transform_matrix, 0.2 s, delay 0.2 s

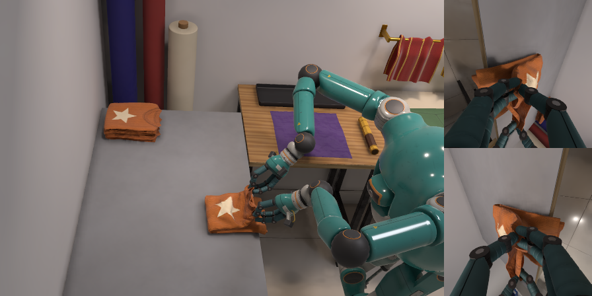R 544 -102 75, 68 24 -69, -71 -3 -71, 0, tips 0 -8 146, 12 5 147, -12 5 147. L 540 25 76, 70 -19 -69, 70 2 71, 0, tips 0 8 146, 12 -5 147, -12 -5 147. Base. Camera 820 1110 1290, -9 -76 -65, -100 5 9
right matrix: 0.192 -0.708 0.679 0.544 -0.970 -0.030 0.242 -0.102 -0.152 -0.705 -0.693 0.075; gripper: 0.000; thumb: 0.000 -0.008 0.146; index: 0.012 0.005 0.147; middle: -0.012 0.005 0.147
left matrix: 0.127 0.702 0.701 0.540 0.981 0.017 -0.194 0.025 -0.148 0.712 -0.686 0.076; gripper: 0.000; thumb: 0.000 0.008 0.146; index: 0.012 -0.005 0.147; middle: -0.012 -0.005 0.147
base: 0.000 0.000 0.000

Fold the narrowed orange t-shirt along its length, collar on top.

right matrix: 0.191 -0.708 0.679 0.536 -0.970 -0.029 0.243 -0.103 -0.152 -0.705 -0.693 0.056; gripper: 0.001; thumb: 0.000 0.008 0.138; index: 0.012 -0.009 0.141; middle: -0.012 -0.007 0.141
left matrix: 0.118 0.702 0.703 0.532 0.982 0.023 -0.188 0.024 -0.148 0.712 -0.686 0.057; thumb: 0.000 -0.008 0.137; index: 0.012 0.009 0.140; middle: -0.012 0.007 0.141
